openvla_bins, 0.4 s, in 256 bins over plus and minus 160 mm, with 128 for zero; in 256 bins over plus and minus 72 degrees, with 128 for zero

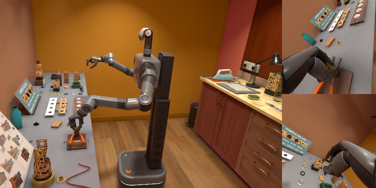R -504 -276 2070, -65 72 25, -76 -61 -22, 26, tips 16 25 124, 25 68 124, 6 68 124, -13 40 66. L -432 226 1417, -9 94 34, 92 21 -34, 18, tips 17 -29 123, 25 -63 124, 6 -64 124, -14 -43 56. Base. Camera 809, 9 -93 -34

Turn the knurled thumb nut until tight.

128 128 128 128 128 128 68 128 128 128 128 128 128 128 128 128 128 128 128 128 128 127 125 154 137 7 128 126 126 128 128 128 128 129 127 128 128 128 128 128 128
